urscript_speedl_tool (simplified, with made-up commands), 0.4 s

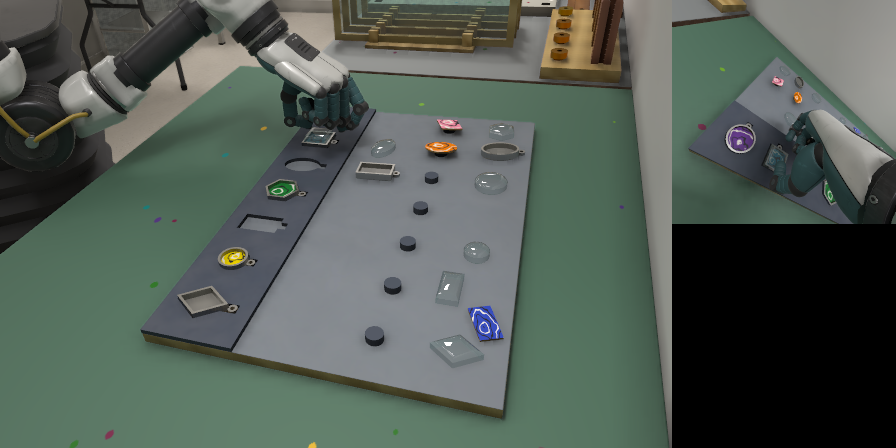R -43 351 695, 0 100 0, 95 0 -32, 20, tips 17 22 106, 17 71 108, 7 43 74, -10 40 65, -21 39 58. Base. Camera 380, -5 59 81, 100 8 0

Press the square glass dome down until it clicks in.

speedl(in_tool([-0.001, 0.027, 0.020, 0.00, 0.00, 0.00]), a=5)
rq_move(202)
set_thumb([0.000, 0.000, 0.000])
set_index([0.000, 0.000, 0.000])
set_middle([0.000, 0.000, 0.000])
set_ring([0.000, 0.000, 0.000])
set_little([0.000, 0.000, 0.000])
set_base([0.000, 0.000, 0.000])
